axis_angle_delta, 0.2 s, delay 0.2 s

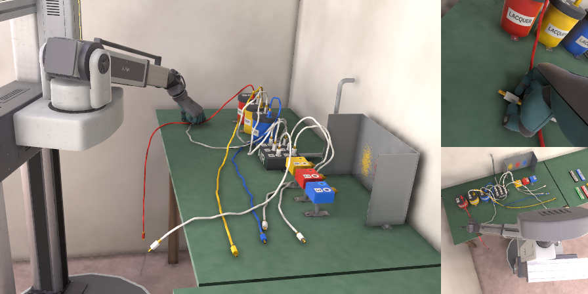R 267 670 797, -12 27 -96, 99 -3 -14, 5, tips 17 31 104, 18 64 104, 7 36 87, -8 31 78, -18 32 70. Base. Camera 611 -1306 1518, -10 92 -38, 99 13 5

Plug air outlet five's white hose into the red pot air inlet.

position: -0.1 0.0 -0.2; rotation: 0.14 0.99 -0.06 0.3; gripper: 0.0; thumb: 0.0 0.5 0.0; index: 0.0 -0.3 0.1; middle: 0.0 0.0 0.0; ring: 0.0 -0.1 -0.1; little: 0.0 0.0 0.1
base: 0.0 0.0 0.0
